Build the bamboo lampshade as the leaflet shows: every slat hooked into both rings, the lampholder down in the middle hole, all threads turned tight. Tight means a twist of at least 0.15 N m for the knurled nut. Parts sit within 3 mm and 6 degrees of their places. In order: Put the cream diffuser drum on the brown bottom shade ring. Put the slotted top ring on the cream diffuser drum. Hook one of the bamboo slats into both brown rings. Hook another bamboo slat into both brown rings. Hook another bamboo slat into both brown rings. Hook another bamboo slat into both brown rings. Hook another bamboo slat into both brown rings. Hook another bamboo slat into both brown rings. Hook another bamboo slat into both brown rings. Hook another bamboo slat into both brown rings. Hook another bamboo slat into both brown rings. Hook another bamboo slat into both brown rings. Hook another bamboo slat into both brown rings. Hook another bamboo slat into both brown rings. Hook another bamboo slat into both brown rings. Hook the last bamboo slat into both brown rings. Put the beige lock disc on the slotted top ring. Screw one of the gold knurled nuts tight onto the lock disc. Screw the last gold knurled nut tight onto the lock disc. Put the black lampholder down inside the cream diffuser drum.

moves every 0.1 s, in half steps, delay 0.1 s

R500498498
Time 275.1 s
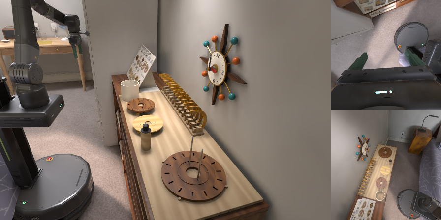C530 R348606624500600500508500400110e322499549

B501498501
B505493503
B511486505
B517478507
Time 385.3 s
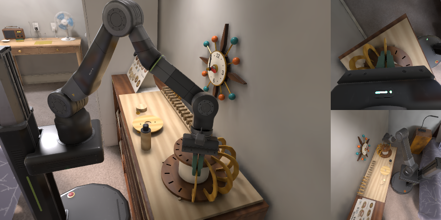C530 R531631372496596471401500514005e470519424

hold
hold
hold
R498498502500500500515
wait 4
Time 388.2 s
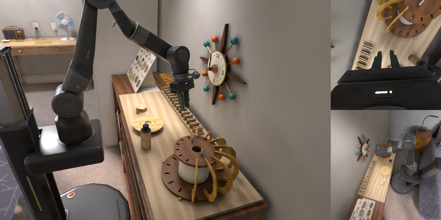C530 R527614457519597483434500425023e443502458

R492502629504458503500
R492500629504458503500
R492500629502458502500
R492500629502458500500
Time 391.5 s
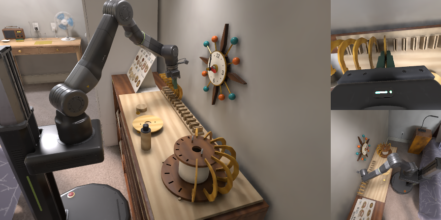C530 R522631548519598506531500405005e450521498

R499458496
R499444496500502500500
R498442489500504500500
R496456469500512500500
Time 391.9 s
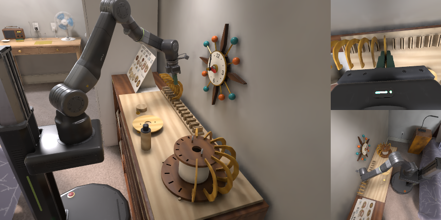C530 R522622548519598506530500405005e448519496

R495478442500524500500
R494492409500538500500
R492496386500550500500
R489496373500556500500
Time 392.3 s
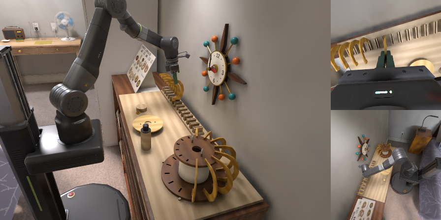C530 R521618530520598501503500400005e444511485

R487498373500556500500
R489498373498556500500
R489498373498556500500
R487498371498556500500
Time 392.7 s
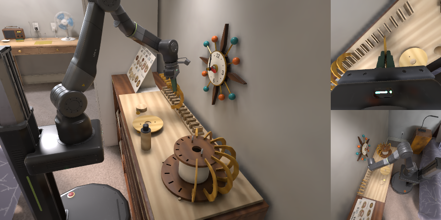C530 R519618506519598494467500406005e442506476

R487498371498556500500
R487498373500558500500
R487500373500558500500
R487500373498558500500
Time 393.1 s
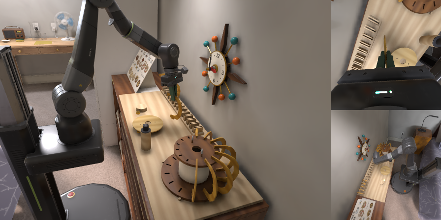C530 R516618475514598486426501432005e439502463

R487500375498558502500
R487500375498560502500
R487500375498562500500
R485500374498562500500
